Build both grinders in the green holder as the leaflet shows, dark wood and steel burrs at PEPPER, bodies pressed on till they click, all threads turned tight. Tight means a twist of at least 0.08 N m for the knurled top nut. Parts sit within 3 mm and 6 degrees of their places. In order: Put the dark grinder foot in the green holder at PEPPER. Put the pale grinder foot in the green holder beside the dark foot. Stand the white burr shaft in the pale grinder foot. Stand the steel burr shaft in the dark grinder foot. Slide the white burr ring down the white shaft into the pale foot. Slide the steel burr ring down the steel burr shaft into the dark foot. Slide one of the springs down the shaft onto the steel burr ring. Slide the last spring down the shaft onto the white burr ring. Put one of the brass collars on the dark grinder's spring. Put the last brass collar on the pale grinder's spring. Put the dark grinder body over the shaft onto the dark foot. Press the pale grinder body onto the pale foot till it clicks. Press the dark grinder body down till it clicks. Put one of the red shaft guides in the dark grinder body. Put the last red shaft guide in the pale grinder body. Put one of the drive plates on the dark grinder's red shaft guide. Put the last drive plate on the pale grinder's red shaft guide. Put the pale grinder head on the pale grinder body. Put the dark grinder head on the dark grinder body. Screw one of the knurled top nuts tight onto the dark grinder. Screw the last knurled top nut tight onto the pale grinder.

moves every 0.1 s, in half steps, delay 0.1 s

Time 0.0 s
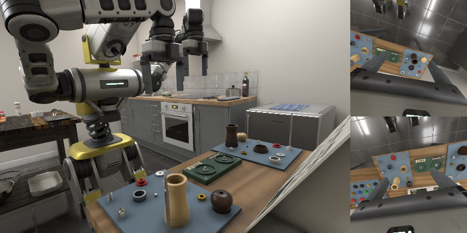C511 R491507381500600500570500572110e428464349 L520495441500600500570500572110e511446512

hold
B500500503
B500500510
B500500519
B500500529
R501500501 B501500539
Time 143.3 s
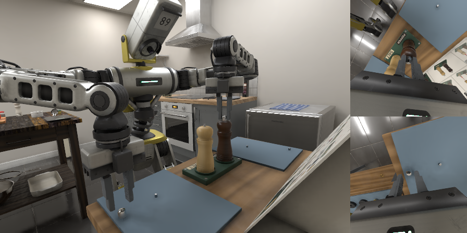C511 R467562335500600500575500566030e397495349 L537532395500600500593500463016e576491453

hold
hold
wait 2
R500516500 L503480503
R500532500 L509460508500496500535
R500532500 L523460522500488500500
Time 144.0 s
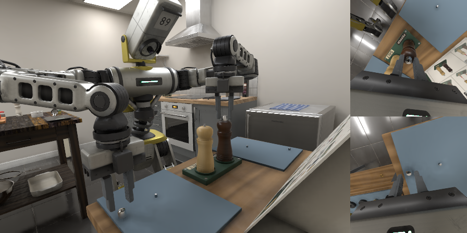C511 R467564335500600500575500566030e397496349 L537529395500600500593500463025e577489454

R501522501 L540474540500478500500
R503510500 L553486555500470500500
R500504500500500500479 L563494564500466500500
L568498568500464500500
L568498568501464501500e513506589
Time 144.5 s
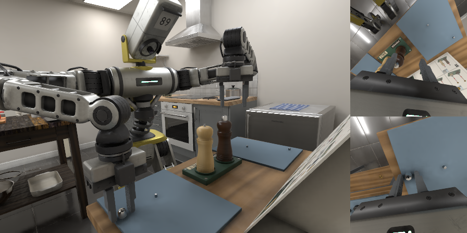C511 R467568335500600500575500566016e398497348 L551524408500600500599500487060e582490473

L568496565503464500500e508504586
L563496561501466499500e502504578
L550498549501472499500
L534498534500480500500
L518500516
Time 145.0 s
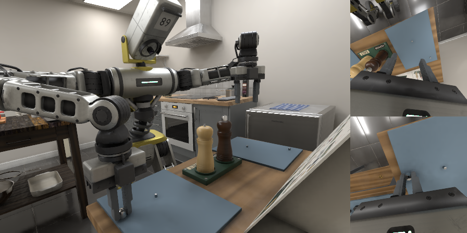C511 R467568336500600500575500566016e398497348 L567523424500600500598500518060e583491491

hold
L500500500501500499500
hold
R500496500
R503476503
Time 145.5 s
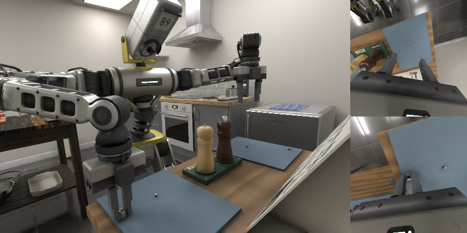C511 R467568335500600500575500566016e398497348 L568523425500600500598500520060e583491492

R510454507500498500500
R526444522500492500500
R545444539500488500500
R561446551500486500500
R569448558500484500500
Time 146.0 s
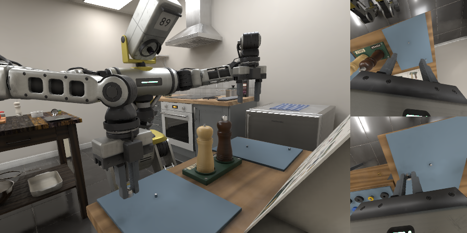C511 R473557340500600500571500570016e401493348 L568523425500600500598500520060e583491492

R572448561500482500500e568470495
R572448561500482500500e572468499
R572448561501482499500e578470504
R572448561501482499500e578468510
R570448560500482500500
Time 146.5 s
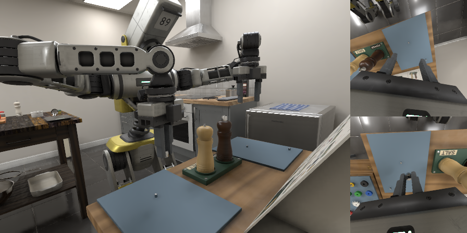C511 R494541358500600500557500582016e425484347 L568523425500600501598500520060e583491492

R569450558500484500500
R560458553500486500500
R554464545501486499500
R542472537501488499500
R534482528500492500500
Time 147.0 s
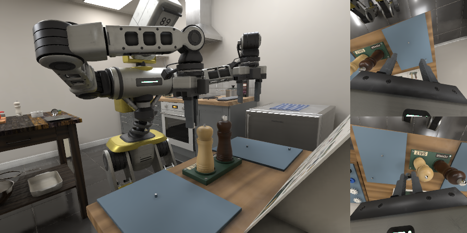C511 R511529372500600500545500589016e443478353 L568523425500600500598500520060e583491492

R532490527500492500500
R531492526500492500500
R520496516
hold
hold
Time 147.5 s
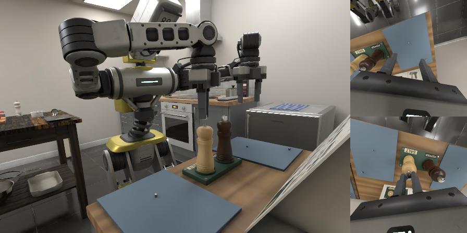C511 R518527378499600500540500592016e450477356 L568523425500600500598500520060e583491492

hold
R499506499
R499512499
R499516499
R500516500
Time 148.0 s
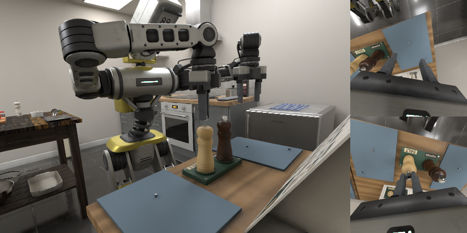C511 R518528378500600500540500592016e449478356 L568523425500600500598500520060e583491492

R500514500
R500512500
hold
R500502500
hold
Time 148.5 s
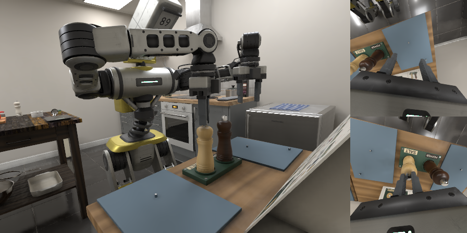C511 R518531378500600500540500592016e449480355 L568523425500600500598500520060e583491492

hold
R500502500500544500500
R500502500500590500500e496482504
R500502500500606500500
R500502500500606500500
R500502500500606500500
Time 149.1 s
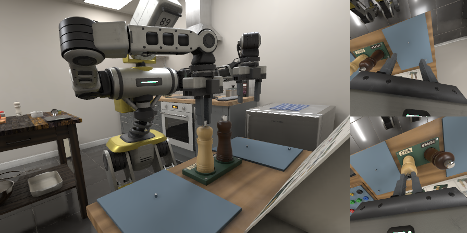C511 R518531378500600500591500542016e449476356 L568523425500600500598500520060e583491492

R500502500500608500500
R500502500500608500500e499480507
R500502500500608500500
R500502500500608500500
R500502500500606500500
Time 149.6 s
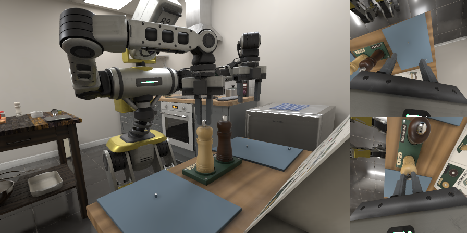C511 R518531378500600500583500444016e449471358 L568523425500600500598500520060e583491492

R500502500500606500500e499476510
R500502500500608500500
R500502500500608500500
R499502499500608500500
R499502499500606500500e499474516
